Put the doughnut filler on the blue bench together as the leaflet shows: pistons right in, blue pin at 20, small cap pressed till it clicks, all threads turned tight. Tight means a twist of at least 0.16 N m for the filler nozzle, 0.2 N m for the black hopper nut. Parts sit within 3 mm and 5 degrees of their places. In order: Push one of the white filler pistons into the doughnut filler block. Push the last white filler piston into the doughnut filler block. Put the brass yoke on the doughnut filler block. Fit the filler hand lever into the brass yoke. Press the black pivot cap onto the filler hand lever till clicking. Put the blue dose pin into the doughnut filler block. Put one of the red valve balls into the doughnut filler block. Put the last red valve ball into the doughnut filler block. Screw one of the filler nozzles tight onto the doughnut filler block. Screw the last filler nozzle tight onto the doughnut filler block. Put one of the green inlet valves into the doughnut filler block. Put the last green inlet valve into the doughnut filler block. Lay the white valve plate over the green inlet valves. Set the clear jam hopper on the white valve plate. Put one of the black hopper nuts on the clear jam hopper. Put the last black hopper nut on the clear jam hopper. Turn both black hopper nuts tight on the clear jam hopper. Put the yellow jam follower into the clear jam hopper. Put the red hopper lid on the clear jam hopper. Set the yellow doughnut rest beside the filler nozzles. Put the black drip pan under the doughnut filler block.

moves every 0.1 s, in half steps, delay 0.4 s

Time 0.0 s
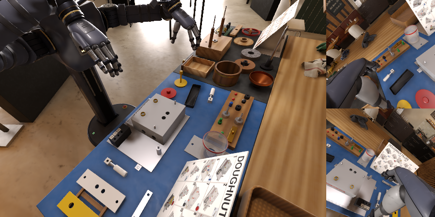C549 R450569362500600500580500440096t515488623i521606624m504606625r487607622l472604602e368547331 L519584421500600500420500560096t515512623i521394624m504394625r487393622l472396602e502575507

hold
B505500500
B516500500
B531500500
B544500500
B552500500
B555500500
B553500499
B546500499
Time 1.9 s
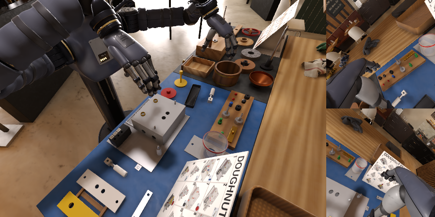C549 R481569339500600500580500440096t515488623i521606624m504606625r487607622l472604602e400547307 L551584397500600500420500560096t515512623i521394624m504394625r487393622l472396602e534575482

hold
hold
hold
R499500504502500498500
R500502508506502499500
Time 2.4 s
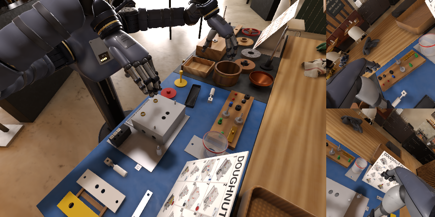C549 R482569338500600500580500440096t515488623i521606624m504606625r487607622l472604602e400547307 L551584397500600500420500560096t515512623i521394624m504394625r487393622l472396602e534575482

R503506515511504498500e500498500
R505508522517504498500e498496502
R506508528521506497500e496496501
R507510532528510496500e496496501
R508510539532512495500e496498499
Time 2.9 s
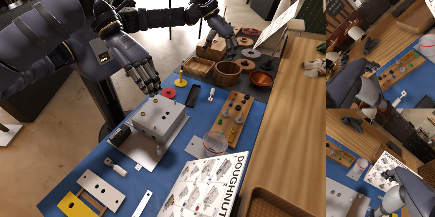C549 R482570339501600503579502439096t515488623i521606624m504606625r487607622l472604602e400548307 L551584397500600500420500560096t515512623i521394624m504394625r487393622l472396602e534575482

R506510544538514496500e496498499
R507508551544516498500e496496501
R506504555549520499500e492496500
R507502559553524502500e494494501
R507498559558528505500e496494501
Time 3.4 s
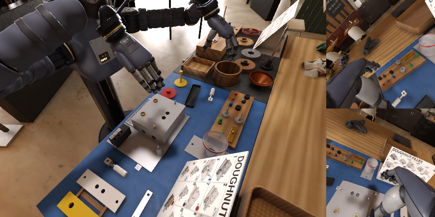C549 R484573350506596528574515435096t515488623i521606624m504606625r487607622l472604602e400547307 L551584397500600500420500560096t515512623i521394624m504394625r487393622l472396602e534575482

R507492559563534510500e494494501
R508484557569538513500e492496500
R510478556572542516500e492496500
R513474550575546521500e492496500
R515468540580550528500e491494502
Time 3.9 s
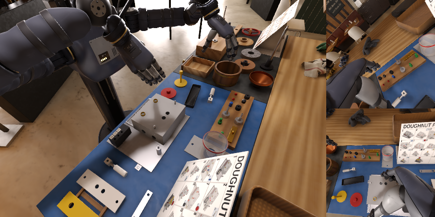C549 R487572367516571569558550435096t515488623i521606624m504606625r487607622l472604602e398545307 L551584397500600500420500560096t515512623i521394624m504394625r487393622l472396602e534575482

R520464529583552533500e489494502
R525462518586554538500e490494500
R529462509590558545500e490494500
R532464495593560550500e489494502
R535466483595560550500e487494501
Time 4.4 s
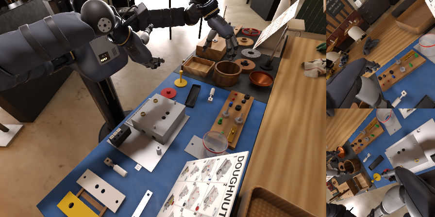C549 R491563382544517588519594472096t515488623i521606624m504606625r487607622l472604602e396543308 L551584397500600500420500560096t515512623i521394624m504394625r487393622l472396602e534575482

R538468470599560551500e487492501
R536472459605560554500e487490503
R535474446609562553500
R529480435612564550500
R523488425613566546500
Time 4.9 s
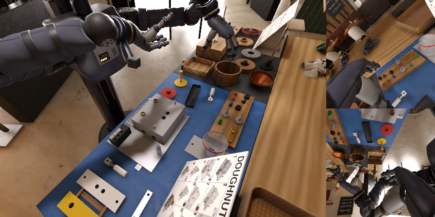C549 R502551379587483546485580558096t515488623i521606624m504606625r487607622l472604602e394541308 L551584397500600500420500560096t515512623i521394624m504394625r487393622l472396602e534575482

R515500417611568544500
R503516413610570539500
R491530412609572535500e478488505
R479542411606574530500e478484507
R466552412601576527500e477484509
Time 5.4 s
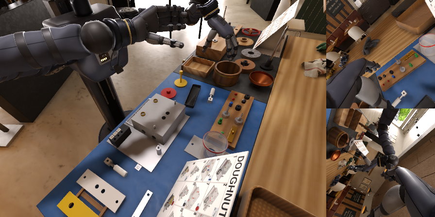C549 R511548359597518482521484596096t515488623i521606624m504606625r487607622l472604602e389538309 L551584397500600500420500560096t515512623i521394624m504394625r487393622l472396602e534575482

R455560418593578523500e479486510
R444566428585580521500e484486509
R433568434576582519500e486484509
R423568442565582519500e487482511
R415566450557582519500e489482512
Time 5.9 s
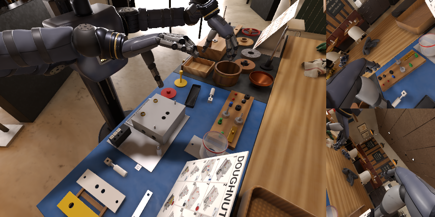C549 R505561334563573472577437509096t515488623i521606624m504606625r487607622l472604602e383534311 L551584397500600500420500560096t515512623i521394624m504394625r487393622l472396602e534575482

R409560459547582519500e491484512
R407554467539580517500e493484511
R405546476531576517500e493484511
R405536483523570517500e495484511
R410528490516564518500e496486509
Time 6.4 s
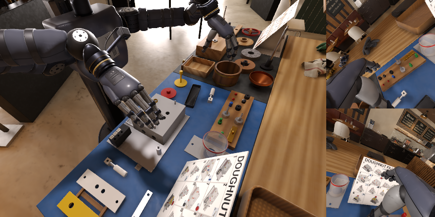C549 R483581318534594492554474420096t515488623i521606624m504606625r487607622l472604602e378530313 L551584397500600500420500560096t515512623i521394624m504394625r487393622l472396602e534575482

R417520496513558517500e498488510
R424514501511552517500e498490510
R432508503507546516500e498490508
R439504505503538515500
R450502505501532515500
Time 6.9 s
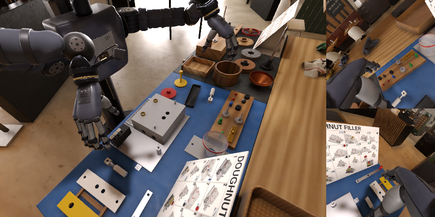C549 R456592313517599500491501400096t515488623i521606624m504606625r487607622l472604602e375527316 L551584397500600500420500560096t515512623i521394624m504394625r487393622l472396602e534575482

R460500503502524511500
R470500504500518508500
R479500503499512506500
R489498502499506504500
hold
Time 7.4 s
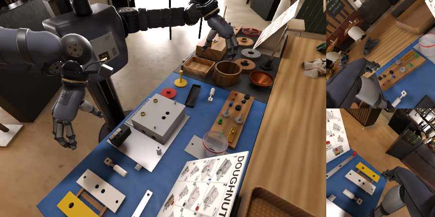C549 R438594314504600500453502412096t515488623i521606624m504606625r487607622l472604602e373525318 L551584397500600500420500560096t515512623i521394624m504394625r487393622l472396602e534575482

R502500500
hold
hold
hold
Rr500498500
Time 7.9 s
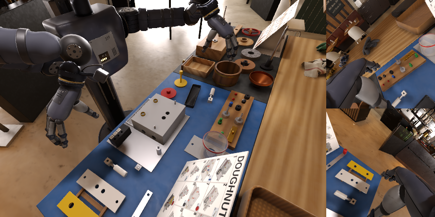C549 R434594315500600500446500416096t515488623i521606624m504606625r487607622l472604602e373525318 L551584397500600500420500560096t515512623i521394624m504394625r487393622l472396602e534575482

Ri501500500m501500500r500475500l501490505
Ri502500500m502500500r501445484l504460505
Ri502500500r502442459l507438483
Rr502464447l506450456
Rr501489464l503478457
Rl500499478
Rr500501497l500500494
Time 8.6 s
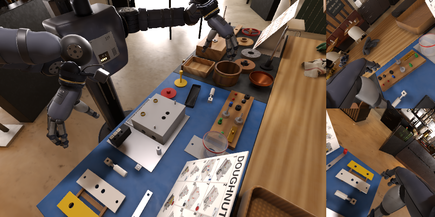C549 R434594315500600500446500416096t515488623i522605624m505606625r488576620l473588609e373525318 L551584397500600500420500560096t515512623i521394624m504394625r487393622l472396602e534575482

R500502500t500505501i500492501m500495500r500500498l500501496 L496500499t500499500r500503500l500502501
R500516500t500512501i500485501m500488500e503516488 L489506495498504502500t500494502i500503501m500502500
R498530500t500512501i501486500m500488500e507528479 L478514489495510503500t500498501i500502501
R498546500t500513500i501489500m500488500e511526480 L468522480492516506500m500502500
R500560500t500512500i500488500m500488500 L456528476492522510500
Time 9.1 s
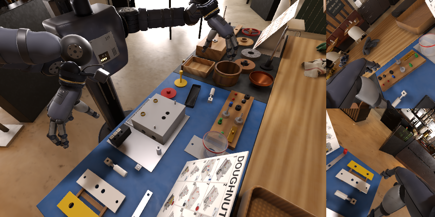C549 R434594315500600500446500416096t515488623i523606624m506606625r490540567l478539563e373525318 L551584397500600500420500560096t515512623i521394624m504394625r487393622l472396602e534575482

R500574500t500513500i500487500m500488500e520540474 L447534472489528512500
R500586500t500512500i500488500m500488500e524556466 L440538466486534515500
R500596500t500511500i500495500m500488500e526568465 L437542463486536517500
R500600500t500509500i500495500m500495500e526574467 L439540464488534518500
R500596500t500502500m500495500e523580470 L445534469490528516500
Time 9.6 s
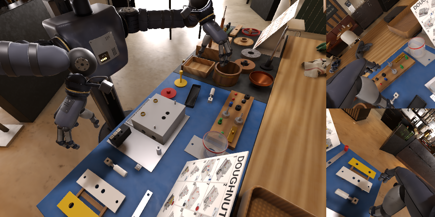C549 R434604314500600500446500416066t515506624i524585625m506589625r490540566l478539560e376530314 L544589393495600495428500569096t515510624i521397625m504396625r488396622l472398603e534579483

R500588502t500502500e518576475 L454528475491522512500
R498576502t500504499i500497499m500496499l501500499e512568482 L465522482494516509500
R498560500t500502500i499500500m500499500l501500500e510550490 L476516486496512507500
R500546500t500504500i500498500m500498500l500500499e510532494 L487508493
R500532500t500499500i500501500m501500500l500499500e507528497
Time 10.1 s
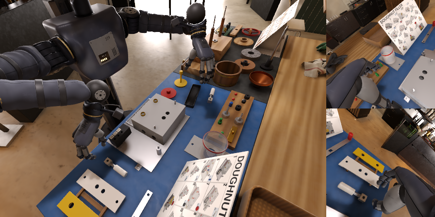C549 R434630314500600500446500416037t515521624i524572625m506574625r490540566l478539560e383549305 L527599383478597488452500588096t515510624i521398625m504396625r488396622l472398603e533589482

R500516502i500501500
Rm500501500
hold
hold
R502510498
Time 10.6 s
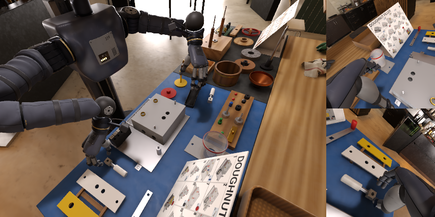C549 R434646314500600500446500416031t515524624i524570625m506571625r490540566l478539559e386562302 L521603380471595488461500592096t515510624i521398625m504396625r488396622l472398603e532592481

R504522499e503522497
R502526498e501526496
R500526500e499522496
R502520500
R500516500
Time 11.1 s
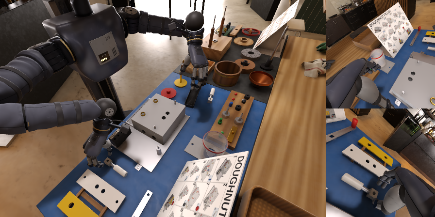C549 R434648314500600500446500416034t515522624i523571625m506571625r490540566l478539560e387563302 L521603380472595487460500592096t515510624i521398625m504396625r488396622l472398603e532592481

R500508500
Rt500503500i500497500m500496500
R500500500t500511500i500489500m500489500
R500502500t500508500i500492500m500492500
Rt500508498i500497499m500497498r500500499l501501499
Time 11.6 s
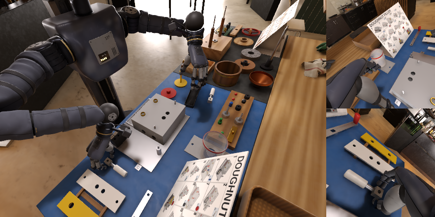C549 R435654314500600500446500416034t515522624i523571625m506571625r490540566l478539560e388569301 L521603380472595488460500592096t515510624i521398625m504396625r488396622l472398603e532592481

Rt502519494i499493497m500492496r500500497l501501498
Rt503529488i498487495m499487494l501500497
Rt503529488i498485495m499485494r500500497l501500497
R498498502i498484495m499485494r500500497
R500494502r500500497l500500498
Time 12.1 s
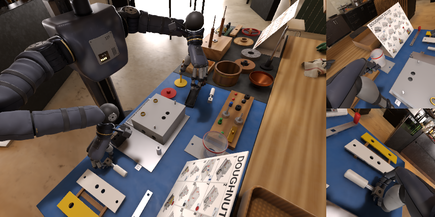C549 R435654314500600500446500416019t515530624i524564625m506564624r490540565l479539559e388569301 L521603380472595488460500592096t515510624i521398625m504396625r488396622l472398603e532592481

R500486500r500500497l500500498
R500478500502496500500i498485495r500501497l500500498
R500474500500484498500t503526489i498486495m500487494r500501497l500501498
R502476500500474498500t503525490i498487495m500487495l500501498
R507478504500464500500t502524491m500488495r500501498
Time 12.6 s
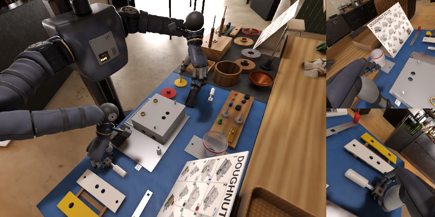C549 R435653315500600500446500416016t515532623i524563625m505563624r490540561l479539555e388569301 L521603380472595488460500592096t515510624i521398625m504396625r488396622l472398603e532592481

R515480505500456500500t502523491l500501499
R523482509500450500500i499488496r500501499l500501499
R524486510500448500500r500502499l500501499e479504503
R524490510498450500500e471512500
R524490510500452500500e471518502
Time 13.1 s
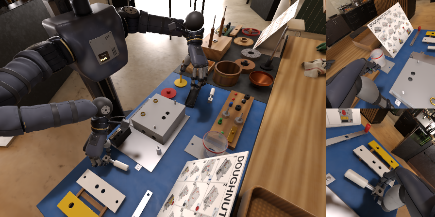C549 R436647315500600500467501406016t515532623i523563625m506563625r490541557l478540552e383566301 L521603380472595488460500592096t515510624i521398625m504396625r488396622l472398603e532592481

R524492510500452498500t502522491m499489495e469510503
R523494509500452498500
R524492510500452498500
R524494512500454498500
R524496512500452500500t502524491i498488496m500488495e470510504
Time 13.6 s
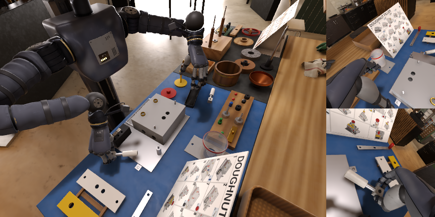C549 R443644318499600500515500401016t515532623i524563625m506563625r490543556l478542551e376567302 L521603380472595488460500592096t515510624i521398625m504396625r488396622l472398603e532592481

R524498512500450500500e472514506
R524504512500452498500e476506505
R522508513500456498500
R515512514500462498500
R510518512500470498500
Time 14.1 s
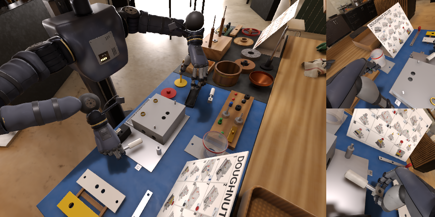C549 R450642320499600500558500418016t515532623i524563625m506563624r490543556l478542551e369569303 L521603380472595487460500592096t515510624i521398625m504396625r488396622l472398603e532592481

R508522512500482500500
R508522512
R505512507
R502504502
hold
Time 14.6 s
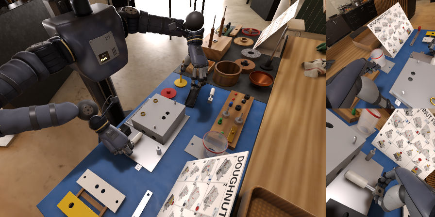C549 R454646324500600500583500444016t515532623i524563625m507563624r490543556l478542551e365570303 L521603380472595488460500592096t515510624i521398625m504396625r488396622l472398603e532592481

R500498500500500498500
R500498500
hold
R500500502502500500500
R500500502504500499500
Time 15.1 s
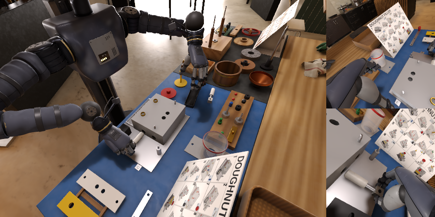C549 R455648325500600500583500445016t515532623i524563625m507563624r490543556l478542551e367571303 L521603380472595488460500592096t515510624i521398625m504396625r488396622l472398603e532592481

R502498502507502497500
R503500505505502497500
R506500508
R506500510
R506500512
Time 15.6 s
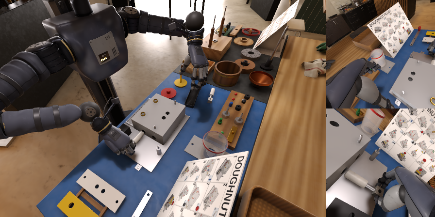C549 R455648325501600502583500445016t515532623i524563625m507563624r490543556l478542551e366571303 L521603380472595488460500592096t515510624i521398625m504396625r488396622l472398603e532592481

R506500512
R506500510
R506498508
R506498510
R506500510
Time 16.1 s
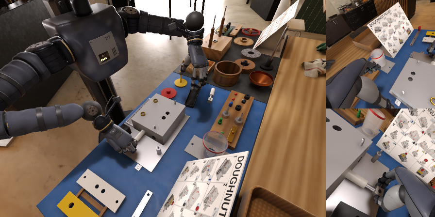C549 R457648328502600503583500444016t515532623i524563625m507563624r490543556l478542551e368572303 L521603380472595488460500592096t515510624i521398625m504396625r488396622l472398603e532592481

R506500510
R506498510
R504498509e516492500
R504500509e515496499
R506500510e515500499
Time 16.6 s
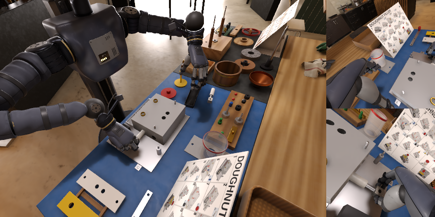C549 R458648330502600503583500444016t515532623i524563625m507563624r490543556l478542551e372572302 L521603380472595488460500592096t515510624i521398625m504396625r488396622l472398603e532592481

R506500510
R506500508
R506500508
R506498510
R506498510
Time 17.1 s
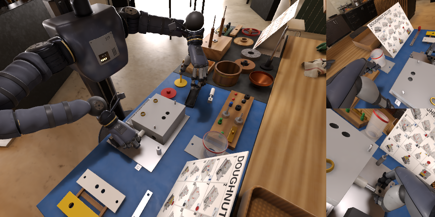C549 R460648333502600503583500444016t515532623i524563625m507563624r490543556l478542551e376571301 L521603380472595488460500592096t515510624i521398625m504396625r488396622l472398603e532592481

R506500510
R506500510
R506500510
R504500509
R504498509
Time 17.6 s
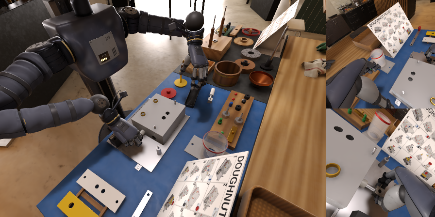C549 R462648335502600503583500444016t515532623i524563625m507563624r490543556l478542551e379571301 L521603380472595488460500592096t515510624i521398625m504396625r488396622l472398603e532592481

R506498510
R506500510
R506500508
R506500508
hold
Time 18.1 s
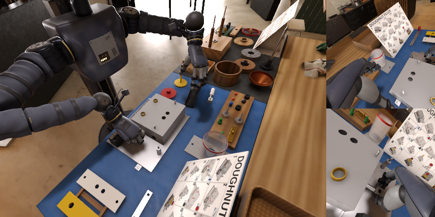C549 R463648338502600503583500444016t515532623i524563625m507563624r490543556l478542551e383572301 L521603380472595488460500592096t515510624i521398625m504396625r488396622l472398603e532592481

R501498504
Rt504524491i498487496m499489496
hold
Rt503519494i498490497m499491497 L499500504
R500500502t501506499i500497499m500497499 L493500515500502502500
R498500500t500499500i500501500m501500500 L487500530499506504500
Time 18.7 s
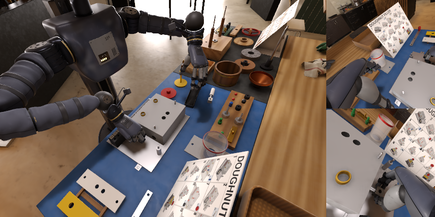C549 R464648339502600503583500444016t515532623i524563625m506563624r490543556l478542551e386572301 L521603380472595488460500592096t515510624i521398625m504396625r488396622l472398603e532592481

Rt500498500i501502500m501502500 L479500547499508506500
Rt500498500i500503500m500503500 L472500559496510507500
Rt500497500i500504500m500504500 L465500574495514511500
L457502589496518516500
Rt500497500m500502500r500499502l500499501 L453502600496520518500
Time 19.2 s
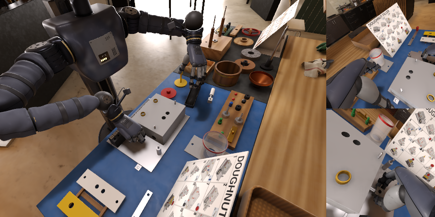C549 R464648339502600503583500444019t515530624i524564625m506564625r490543556l478542551e385572301 L519603383470595488462500593096t515510624i521398625m504396625r488396622l472398603e532593484

R500498500t500497500i500501500m500501500r500498506l501498505 L452502606496522518500
R500490500i500501500m500501500r500499504l501499504 L452500602498520518500
R500478502t500497500i500502500m500503500r500499503l501498504 L455500592498518518500
R500470502i500502500r500498504l501498503e494478499 L460500579499516514500
R500464500 L469500565499514512500
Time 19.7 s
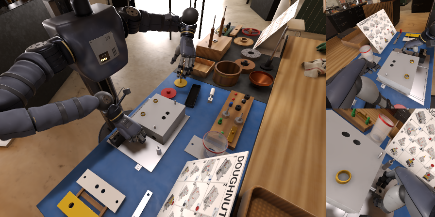C549 R464648339502600503583500444027t515526624i524568625m507568625r490543556l478541551e385572301 L508603405458590489476500597096t515510624i521398625m504396625r488396622l472398603e525593507

R500450500502498500500l500500502 L477500548500510510500
R500438500502496498500r500500502 L484500535501506506500
R504438501 L492498519
R509444506502498498500r500501501l500501501e493468503
R529456517504498499500
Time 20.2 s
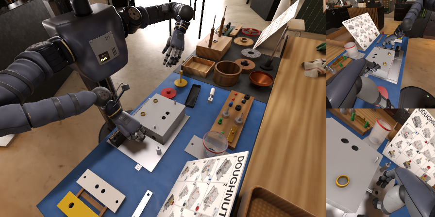C549 R464642340502600503583500444033t515523624i524571625m507571625r490539564l479538557e384568301 L496603429445583495492500600096t515510624i521398625m504396625r488396622l472398603e510579533

R551468530504498499500 L502502500
R566480542502496498500
R573486547503496497500e592480512
R581490551505496497500e596484520
R588490555507496495500e599492526
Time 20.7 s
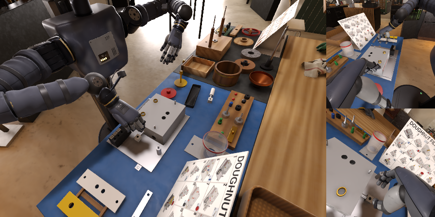C549 R467626341504600506584500446034t515523624i524571625m507572625r490540566l479539559e383561302 L494603434443582497494500600096t515510624i521398625m504396625r488396622l472398603e505573537

R597494563507494495500e603498534
R603496568507494495500e605502542
R607498569507494495500e602508550
R608498567507494495500e594512554
R606500567508494494500e586516556
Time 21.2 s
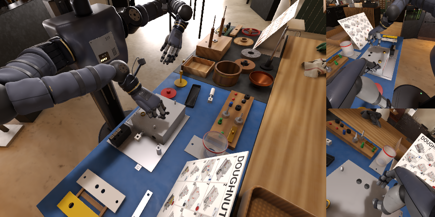C549 R489622355505599510586501449034t515523624i524571625m507572625r490540566l479539559e408556306 L494603434443582497494500600096t515510624i521398625m504396625r488396622l472398603e505573537

R604502566506494493500e581518561
R606506567505494495500e579524569
R608508567507494495500e574530574
R604512565507496495500e566532579
R597512559506496493500e557556574
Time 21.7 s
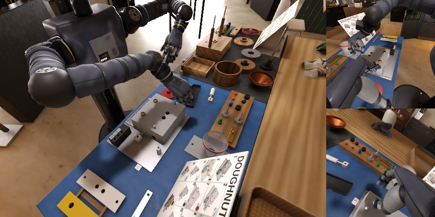C549 R518622374508598518589501455034t515523624i524571625m507572625r490540566l479539559e436558321 L494603434443582497494500600096t515510624i521398625m504396625r488396622l472398603e505573537

R581518549505496495500e545576565
R563528537503498497500e531568560
R540542521503498497500e517560541
R519554508503498497500e502556517
R506566499503498497500
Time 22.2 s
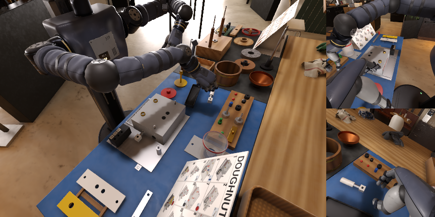C549 R545624392509597524591501459034t515523624i524571625m507572625r490540566l479539559e456568342 L494603434443582497494500600096t515510624i521398625m504396625r488396622l472398603e505573537

R501568496503498497500
R498560498
R500544498500500498500 L500502500
R500522500
R498506500
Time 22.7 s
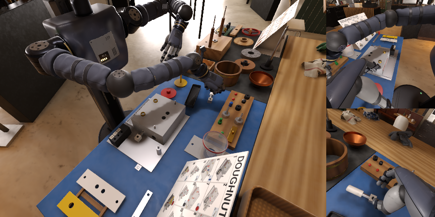C549 R557637399510595528593501462034t515523624i524571625m507572625r490540566l479539559e460584352 L494603434443582497494500600096t515510624i521398625m504396625r488396622l472398603e505573537

hold
hold
R500510500
R502522500
R502526500
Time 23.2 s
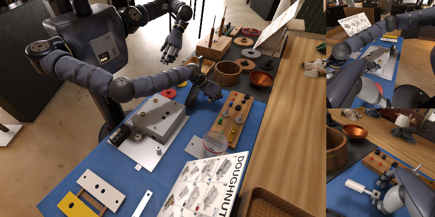C549 R557646399511595529593500463034t515523624i524571625m507572625r490540566l479539559e459590353 L494603434443582497494500600096t515510624i521398625m504396625r488396622l472398603e505573537

R500524500
R500520500
R500516500
R498510500
Rt500503500i500496500m500496500
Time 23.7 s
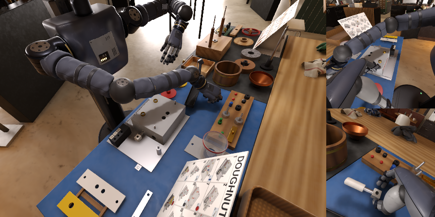C549 R557650399511595529593500463034t515523624i524571625m507572625r490540566l479539559e459593354 L494603434443582497494500600096t515510624i521398625m504396625r488396622l472398603e505573537

Rt500511500i500489500m500488500
R500500500
Rt501503500i500498500m500499500
Rt502513496i499495498m499496497r500500498l500500498
Rt503524491i498489496m499490495r500500497l501500497
